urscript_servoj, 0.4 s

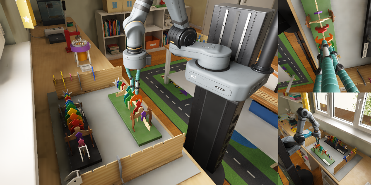R joints 67 -54 16 139 -8 31 -127, 357 -198 211, -1 0 -100, 96 28 -1, 8. Torso joints 797. Base. Camera 832 391 710, -53 -63 -56, -76 65 0
servoj([1.1679, -0.9422, 0.2742, 2.4186, -0.1355, 0.5327, -2.2134])
rq_move(239)
set_torso([0.797])
set_base([0.000, 0.000, 0.0000])

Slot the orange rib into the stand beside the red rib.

servoj([1.2726, -1.0838, 0.4034, 2.3873, -0.1058, 0.4143, -2.1449])
rq_move(255)
set_base([0.000, 0.000, -0.0003])
